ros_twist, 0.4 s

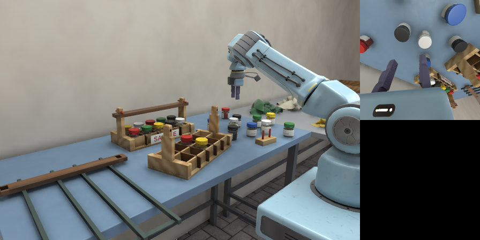R 636 -319 167, -3 -1 -100, -83 55 2, 50. Base. Camera -93 696 383, 72 -64 -26, -67 -75 0

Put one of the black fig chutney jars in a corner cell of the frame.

twist: {linear: {x: 0.012, y: -0.071, z: -0.123}, angular: {x: 0.04, y: -0.05, z: 0.09}}
gripper: {position: 0.050}
cmd_vel: {linear: {x: 0.000, y: 0.000}, angular: {z: 0.000}}
